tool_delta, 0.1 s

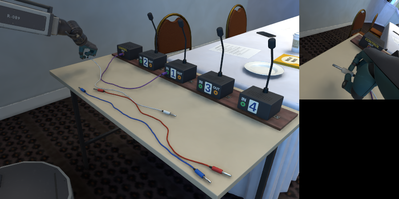R -355 483 1338, -22 96 15, 58 0 82, 0, tips 18 36 105, 20 56 103, 7 32 75, -8 28 68, -16 30 58. Base. Camera 549, 0 49 87, 100 1 0

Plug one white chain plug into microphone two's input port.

R482512487494499519501t502519485i503484488m500499497r500500497l500501500 B500500500
